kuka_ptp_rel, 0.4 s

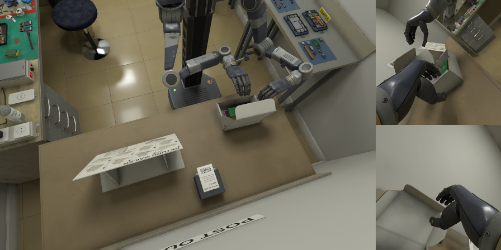R joints 12 51 -94 107 -49 -93 82, 511 26 224, 88 -2 -47, 47 -1 88, 50, tips 15 14 124, 21 79 126, 4 79 125, -12 80 122, -27 82 109. L joints 43 35 -28 75 85 -99 -92, 504 199 79, 26 -47 -85, 3 88 -48, 49, tips 15 -14 124, 22 -77 125, 4 -80 125, -13 -80 122, -27 -82 109. Torso joints 588. Base. Camera 858 -378 983, -33 13 -94, 28 96 3

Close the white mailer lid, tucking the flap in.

R: PTP_REL {A1 14.83, A2 5.82, A3 17.34, A4 13.32, A5 41.38, A6 5.46, A7 -18.14}
R: GRIP(50.0)
L: PTP_REL {A1 0.37, A2 9.84, A3 0.88, A4 0.67, A5 0.62, A6 0.67, A7 20.58}
L: GRIP(49.9)
L: SET_index({index_x -0.3, index_y -3.3, index_z 0.2})
